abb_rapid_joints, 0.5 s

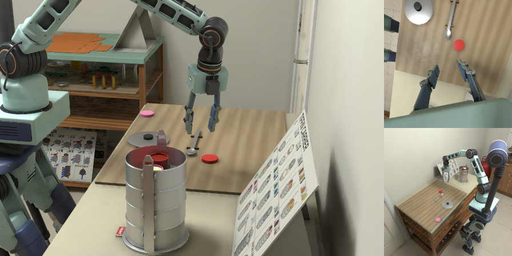R joints 24 40 24 82 -4 69 -122, 557 -27 1007, -13 21 -97, 88 48 -1, 56. Torso joints 387. Base. Camera 748 -1457 1552, -14 92 -36, 99 16 2
MoveAbsJ [24.4,40.2,24.0,81.9,-3.8,69.0,-121.5], vmax, fine, tool0;
g_MoveTo 56.0;
Set_torso [386.8];
Set_base [0.0,0.0,0.0];

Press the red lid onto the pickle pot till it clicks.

MoveAbsJ [17.0,47.0,25.1,78.6,-4.4,65.9,-117.4], vmax, fine, tool0;
Set_base [-0.1,0.0,0.0];
